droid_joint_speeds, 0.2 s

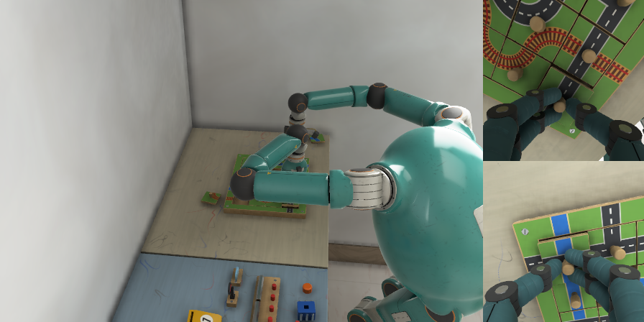R joints 109 37 -70 76 85 -91 -59, 576 -26 44, 0 1 -100, -53 85 1, 3, tips 0 -9 146, 12 10 147, -12 12 147. L joints 97 63 -63 123 -94 97 -31, 423 152 47, -2 7 -100, -39 -92 -6, 2, tips 0 10 146, 12 -10 147, -12 -9 147. Torso joints 354. Base. Camera -578 1252 1199, 62 -54 -56, -67 -74 -2

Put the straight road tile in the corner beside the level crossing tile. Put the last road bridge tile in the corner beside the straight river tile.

[-0.04, -0.01, -0.01, -0.02, -0.03, 0.04, -0.02, 1.00, 0.000, 0.000, 0.000, 0.000, 0.000, 0.000, 0.000, 0.000, 0.000, -0.04, -0.03, -0.03, -0.02, -0.07, -0.03, 0.00, 1.00, 0.000, 0.000, 0.000, 0.000, 0.000, 0.000, 0.000, 0.000, 0.000, 0.000, 0.000, 0.000, 0.00]
